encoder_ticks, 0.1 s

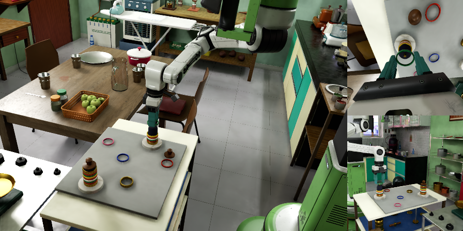R joints 55 74 -119 131 59 -81 75, 688 25 139, 0 0 -100, -13 99 0, 48. Torso joints 518. Base. Camera 335 1036 817, 22 -83 -52, -95 -30 8
2676,2892,696,3541,2719,1128,2905,48,518,0,0,2048

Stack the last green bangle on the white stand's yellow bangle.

2678,2880,679,3529,2701,1136,2901,44,518,0,0,2048
